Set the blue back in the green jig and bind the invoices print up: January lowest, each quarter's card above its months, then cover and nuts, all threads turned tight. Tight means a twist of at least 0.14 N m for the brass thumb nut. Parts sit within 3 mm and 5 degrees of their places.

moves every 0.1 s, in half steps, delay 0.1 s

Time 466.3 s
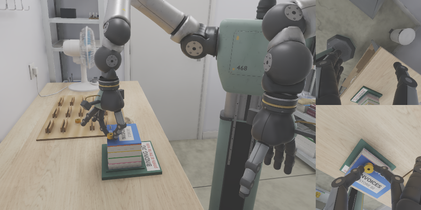C520 R466590426500600500432500574019t500482645i523604628m500518646r477604628e467477491 L558577359498600499426498432126t500573645i523429647m500429647r477429647e625487394

R502498504500616500500
R502496504502618500500
R502498504502620500500
R504498504500618500500
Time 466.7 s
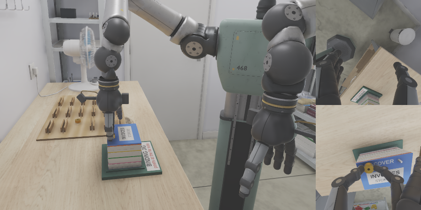C520 R466590426500600500513500599019t500482645i523604628m500519646r477604628e464481492 L558577359498600499426498432126t500573645i523429647m500429647r477429647e625487394

R504496504500616500500
R504496504500616500500
R504498504500614500500
R504498502500616500500
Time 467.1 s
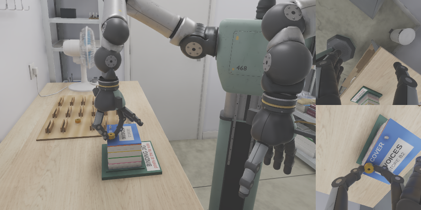C520 R466590426500600500584500554019t500483645i523604628m500519646r477604628e461486494 L558577359498600499426498432126t500573645i523429647m500429647r477429647e625487394

R504496502500616500500e490524499
R504496502500616498500
R504498500500616498500
R504496500500618500500
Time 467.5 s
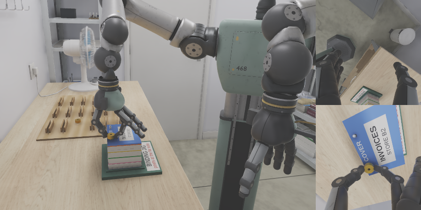C520 R466590426500600500595500469018t500483645i523604628m500519646r477604628e459490495 L558577360498600499426498432126t500573645i523429647m500429647r477429647e625487394

R504496500500614500500
R504498500500614500500
R502496498500616500500
R502496498500618500500e499502494
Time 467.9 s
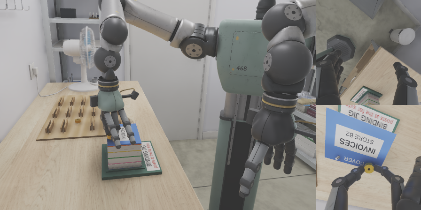C520 R466590427500600500538500407018t500483645i523604628m500519646r477604628e458493496 L558577360498600499426498432126t500573645i523429647m500429647r477429647e625487394

R502498498500616500500
R502496498500618500500
R500496498500614500500
R500496498500608502500
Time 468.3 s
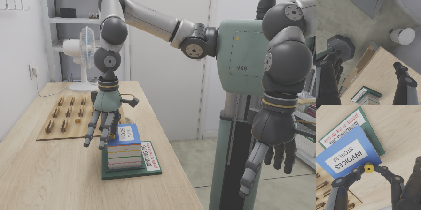C520 R466590427501600500454501411018t500483645i523604628m500519646r477604628e458494496 L558577360498600499426498432126t500573645i523429647m500429647r477429647e625487394

R500496498498592502500
R500496498498556500500
hold
hold
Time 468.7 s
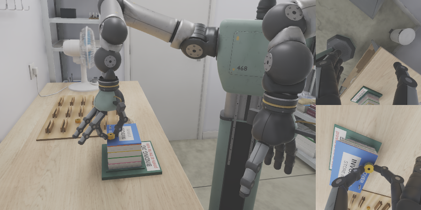C520 R466590427501600500420500439018t500483645i523604628m500518646r477604628e457496496 L558577360498600499426498432126t500573645i523429647m500429647r477429647e625487394

hold
R500496498500500502500t500499500m500493498
R502494500t500501500m500499500
Rt500500499m500501500
R502496500500496500500t500501499m500502500
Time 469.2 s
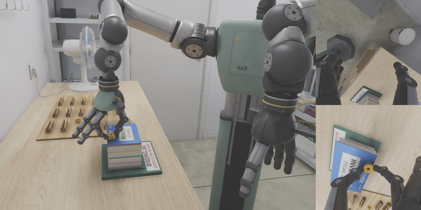C520 R466590426500600500420500440021t500480646i523604628m500518646r477604628e457495496 L558577359498600499426498432126t500573645i523429647m500429647r477429647e625487394

R502496500500482500500t500501499m500502500
R502496502500464500500t500501499m500502500
R502496502498432500500t500497499m500505500
R502498502498404500500t500493499i500499501m500506500
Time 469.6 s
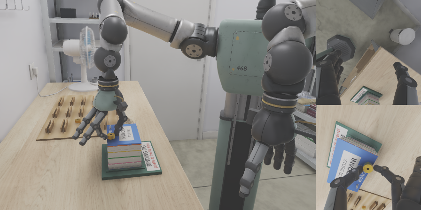C520 R466589426500600500434500425024t500479645i523604628m500520646r477604628e458494496 L558577359498600499426498432126t500573645i523429647m500429647r477429647e625487394

R502498502500390500500t500492499r500499501
R504498502500390502500t500495500m500502501
R504498502500390502500t500498500
R502496502500390500500
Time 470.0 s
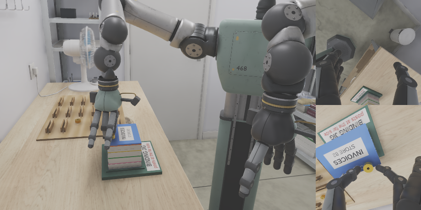C520 R466590426500600500509500400036t500472645i523603629m500526646r477603629e459491495 L558577359498600499426498432126t500573645i523429647m500429647r477429647e625487394

R502496502500388500500t500501500
R502498502500390500500e505490491
R502498502500390500500
R502498502498390500500
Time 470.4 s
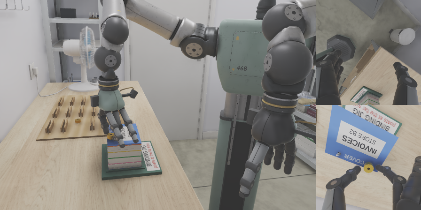C520 R466589426500600500580500440035t500473645i523603629m500525647r477603629e460488494 L558577359498600499426498432126t500573645i523429647m500429647r477429647e625487394

R502498502498390502500
R504498502500390502500
R504496502500390500500
R502496502500388500500
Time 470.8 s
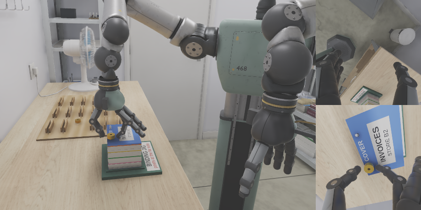C520 R466589426500600500598500519035t500473645i523603629m500525647r477603629e463484493 L558577360498600499426498432126t500573645i523429647m500429647r477429647e625487394

R502498502500388500500
R502498502500388500500
R504498502498390500500
R504498502498388500500
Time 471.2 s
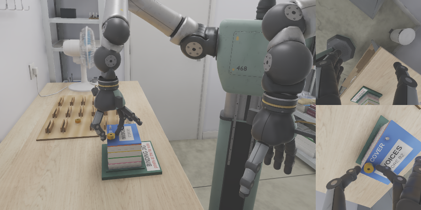C520 R466589426500600500552499586035t500473645i523603629m500525647r477603629e466479492 L558577359498600499426498432126t500573645i523429647m500429647r477429647e625487394

R502498502500390502500
R502496502500390502500
R504498502498388500500
R504498502498388500500e507490491
